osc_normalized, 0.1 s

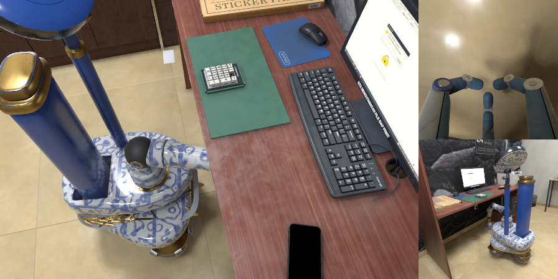R 559 -129 55, -1 0 -100, 100 0 -1, 20, tips 0 -18 133, 15 9 133, -15 9 133. Base. Camera 319 -643 1672, -1 52 -85, 100 -5 -4

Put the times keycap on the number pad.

[0.000, 0.000, 0.000, 0.000, 0.000, 0.000, 0.72, 0.000, 0.000, 0.000, 0.000, 0.000, 0.000, 0.000, 0.000, 0.000, 0.129, -0.042, 0.000]
